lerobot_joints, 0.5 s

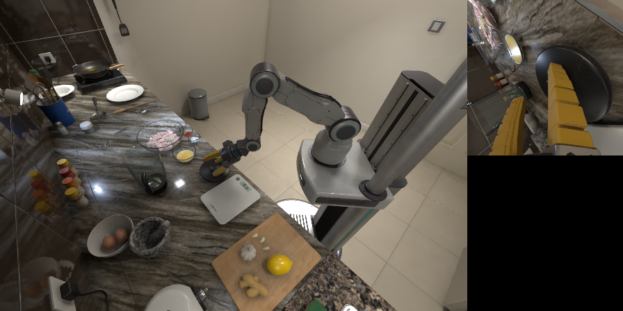R joints -1 56 127 -53 90, 566 12 51, 76 2 -65, -65 -1 -76, 71. Torso joints 590. Camera 399 635 754, 7 -70 -71, -100 -9 -1
{"j1.pos": -1.3, "j2.pos": 56.3, "j3.pos": 127.0, "j4.pos": -52.9, "j5.pos": 90.4, "grip.pos": 70, "t1.pos": 589.8}

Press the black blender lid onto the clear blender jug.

{"j1.pos": -1.3, "j2.pos": 56.3, "j3.pos": 126.5, "j4.pos": -52.3, "j5.pos": 90.4, "grip.pos": 31, "t1.pos": 589.7}
